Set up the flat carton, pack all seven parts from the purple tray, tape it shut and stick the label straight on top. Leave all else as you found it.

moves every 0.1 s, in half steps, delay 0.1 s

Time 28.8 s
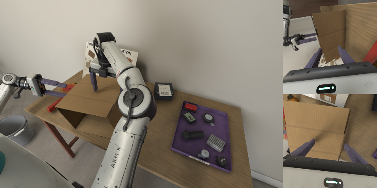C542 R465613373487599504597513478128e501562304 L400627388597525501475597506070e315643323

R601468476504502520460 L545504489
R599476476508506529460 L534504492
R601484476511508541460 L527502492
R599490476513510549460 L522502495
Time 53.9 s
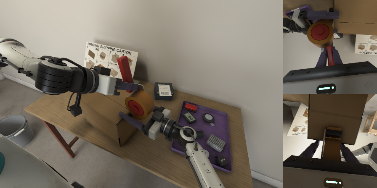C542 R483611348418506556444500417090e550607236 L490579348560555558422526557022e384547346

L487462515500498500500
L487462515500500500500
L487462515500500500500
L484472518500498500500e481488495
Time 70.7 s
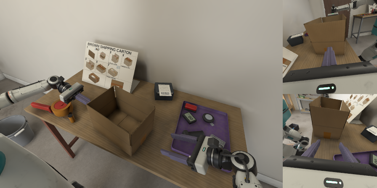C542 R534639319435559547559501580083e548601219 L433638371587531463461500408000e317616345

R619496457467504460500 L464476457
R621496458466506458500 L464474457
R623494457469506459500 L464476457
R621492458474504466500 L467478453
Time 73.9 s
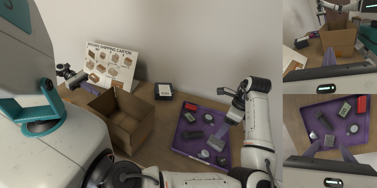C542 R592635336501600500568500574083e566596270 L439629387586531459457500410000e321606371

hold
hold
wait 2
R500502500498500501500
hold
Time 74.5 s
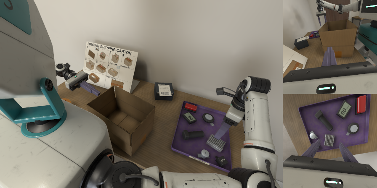C542 R592635335500600500568499574083e566596270 L439629387586531459457500410000e321606371

hold
hold
R503540497
R505578496500498500500
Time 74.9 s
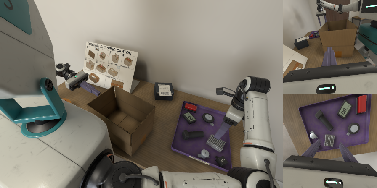C542 R592636336500600500568500574083e566597270 L439629387586531459457500410000e321606371

R505594496
R504586498
R500564500
R500540500
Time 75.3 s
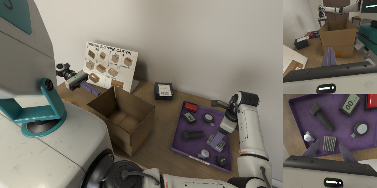C542 R593656335500600499567501574083e566601266 L439629387586531459457500410000e321606371

R500518500
hold
R500500500
R500500500500500500460
R500500500500500500460
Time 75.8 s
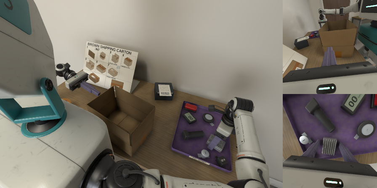C542 R593659335500600500567500574083e565602266 L439629387586531459457500410000e321606371

R500500500500500500460
hold
hold
R500500500500500500460
R500500500500500500490
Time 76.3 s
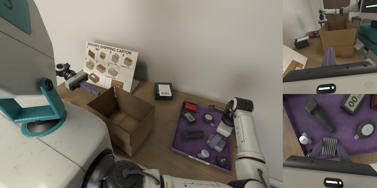C542 R593659335500600500567500574056e565602266 L439629387586531459457500410000e321606371

R500500500500500500490
R500500500500500500490
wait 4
R492452508503500501500
R482406519503504503500
R456402545508510503500
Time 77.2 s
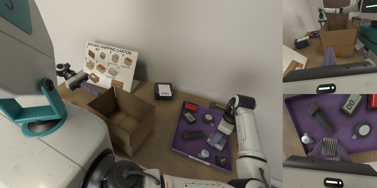C542 R591649337499600501568500573056e566600268 L439629387586531459457500410000e321606371

R434426568511516506500
R422436576510518509500
R417434575511518510500e498472546
R410434570511518510500e499464542
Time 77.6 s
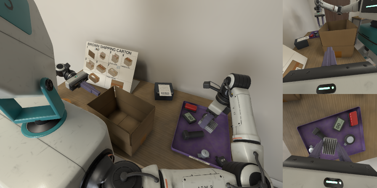C542 R572632354494599511578498562056e565596278 L439629387586531459457500410000e321606371

R407434562509520511500e495464539 Le500500500
R404436555507520510500e493458538
R401434548505520511500e490458537
R397436539503522512500e487452536
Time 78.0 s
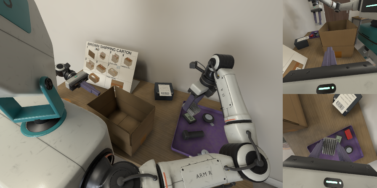C542 R551618365488598516587502549056e564587287 L439629387586531459457500410000e321606371

R396438532500524511500e483456542
R391438521498524510500e481450537
R387444512495526509500e479448531
R384450500494530507500
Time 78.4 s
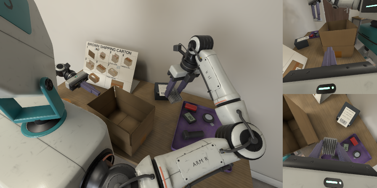C542 R526605369486598517595509531056e560576295 L439629387586531459457500410000e321606371

R384458490490532507500e472444530
R384466474486536504500e468442527
R386474463485542500500e466448528
R392488449482550495500e464450527
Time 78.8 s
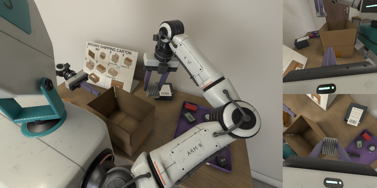C542 R504599364488599512599511506056e553564302 L439629387586531459457500410000e321606371

R399500435481558491500e458448525
R410516424479566487500e456446519
R425532417479570483500
R452560429483558481500
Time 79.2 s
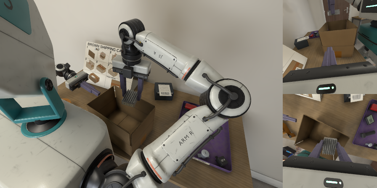C542 R484602348502600500591498458056e543552306 L439629387586531459457500410000e321606371

R478586449488538483500
R495608467491520489500
R505620481493506494500
R508622483496500495500
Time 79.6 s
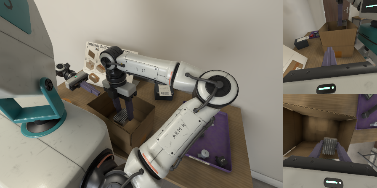C542 R482628339512599491581485443056e541556312 L439629387586531459457500410000e321606371

R510620483498500495500
R508614483498500496500
R507602486
R505574491
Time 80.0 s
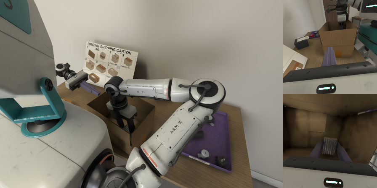C542 R484652336514598490581483443056e543566318 L439629387586531459457500410000e321606371

R501546497
R500522500
hold
hold
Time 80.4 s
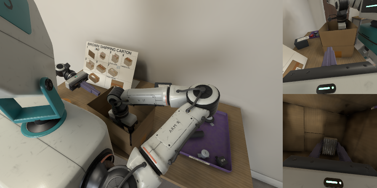C542 R484657336514599490581483443056e543570319 L439629387586531459457500410000e321606371

hold
hold
R501500502500500500510
R500500500500500500509
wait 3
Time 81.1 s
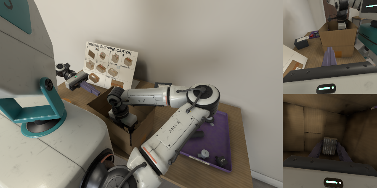C542 R484657336514599490581483443065e543570319 L439629387586531459457500410000e321606371

hold
R499492503
R494448507
R490400511
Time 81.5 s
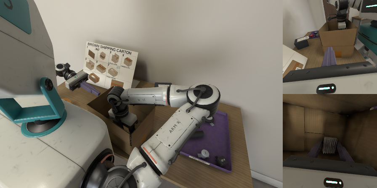C542 R483652337514599490581483443065e543568318 L439629387586531459457500410000e321606371

R489378514501500502500
R490376513502500505500
R493376514502500505500
R496376515502500505500
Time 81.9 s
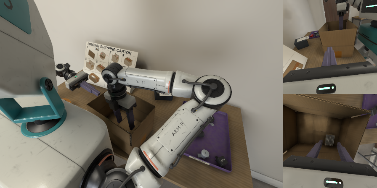C542 R481622340510599493581487443065e542557312 L439629387586531459457500410000e321606371

R506384515502500504500
R526394515503500501528
R563418518504500500500e511468445
R596444519506500499500e523470422
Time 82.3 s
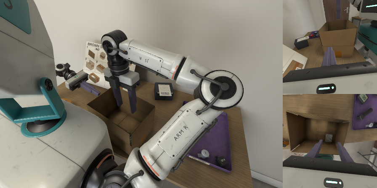C542 R488603343509599495581490443075e542549304 L439629387586531459457500410000e321606371

R614472520507502497500e530484419
R621494523511502495500e535506430
R624508524512500493500e541528445
R626518524510500493500e541540454
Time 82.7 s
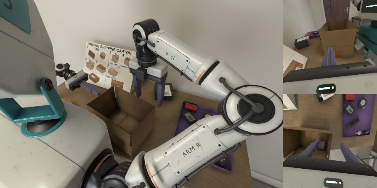C542 R513599348511599502581492442093e550550288 L439629387586531459457500410000e321606371

R624524524510502493500
R622528525512502493500
R622532525513502494500
R622536525513502494500
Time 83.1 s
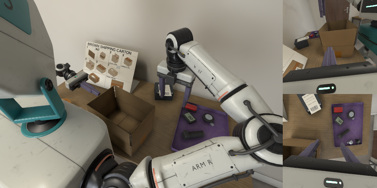C542 R543606354514598511580495440093e558560280 L439629387586531459457500410000e321606371

R622540525512502493500
R620542524512502493500e517534473
R618548525513502494500
R614552527513502494500
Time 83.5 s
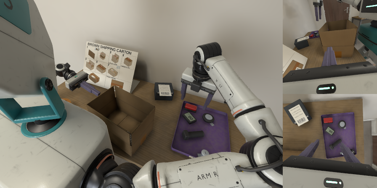C542 R566614359517597519579498439093e562569274 L439629387586531459457500410000e321606371

R612560525511502495500
R605566526510502493500
R595578524508502494500
R581582521507500495500
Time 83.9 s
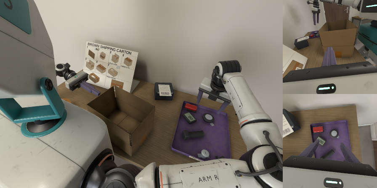C542 R591631365520595525578500438093e564576274 L439629387586531459457500410000e321606371

R549556513
R518520505
hold
R499500503502500499500
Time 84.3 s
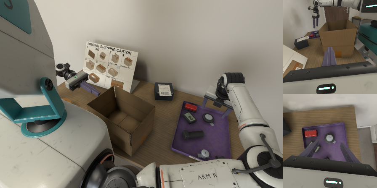C542 R595635366521594526578500438093e564579275 L439629387586531459457500410000e321606371

hold
R501506502
R507538510500498500500
R514572518500496500500
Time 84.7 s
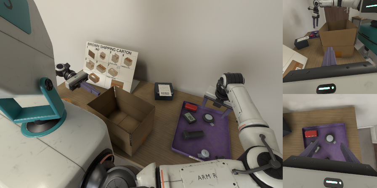C542 R595639367521594527579500438093e565580276 L439629387586531459457500410000e321606371

R519588522
R519582522
R514560518
R509538511
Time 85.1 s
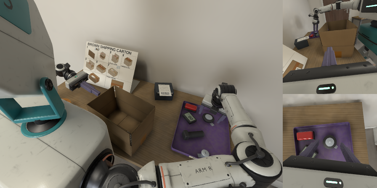C542 R599656371520594527579500439093e565586281 L439629387586531459457500410000e321606371

R504516505
hold
hold
R500500500500498500460
R500500500500498500460
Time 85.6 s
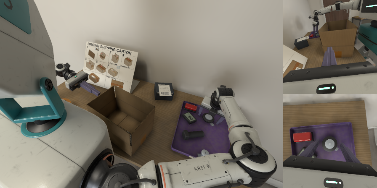C542 R600658372521594527580500439093e565586282 L439629387586531459457500410000e321606371

R500500500500500500460
hold
R500500500500500500460
R500500500500500500490
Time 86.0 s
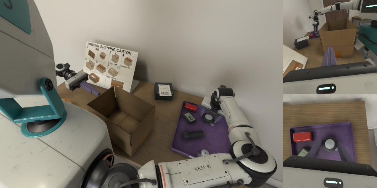C542 R600658372520594527580500440065e565586282 L439629387586531459457500410000e321606371

R500500500500500500490
R500500500500500500490
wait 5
R493450499
R484400498e496460491
R463380494
